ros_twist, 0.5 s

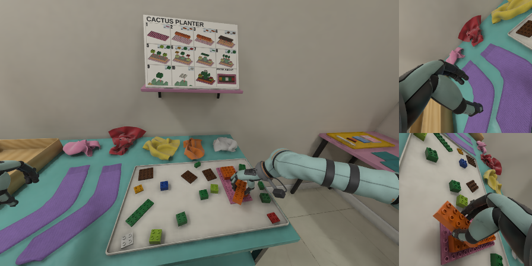R 481 -282 67, -1 0 -100, 69 73 -1, 26, tips 13 20 104, 19 57 105, 3 58 105. L 522 336 186, 0 0 -100, -100 -8 0, 53, tips 13 -6 104, 18 -72 106, 3 -72 105. Base. Head -15 18. Camera 207 -24 505, 83 -24 -51, -25 -97 6

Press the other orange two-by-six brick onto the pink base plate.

right_twist: {linear: {x: 0.088, y: 0.021, z: -0.011}, angular: {x: 0.00, y: -0.01, z: 1.18}}
right_gripper: {position: 0.011}
right_thumb: {thumb_x: 0.000, thumb_y: 0.000, thumb_z: 0.000}
right_index: {index_x: 0.000, index_y: 0.000, index_z: 0.000}
right_middle: {middle_x: 0.000, middle_y: 0.000, middle_z: 0.000}
left_twist: {linear: {x: 0.000, y: 0.000, z: 0.000}, angular: {x: 0.00, y: 0.00, z: 0.00}}
left_gripper: {position: 0.053}
left_thumb: {thumb_x: 0.000, thumb_y: 0.000, thumb_z: 0.000}
left_index: {index_x: 0.000, index_y: 0.000, index_z: 0.000}
left_middle: {middle_x: 0.000, middle_y: 0.000, middle_z: 0.000}
cmd_vel: {linear: {x: 0.000, y: 0.000}, angular: {z: 0.000}}
head: {pan: 0.00, tilt: 0.00}
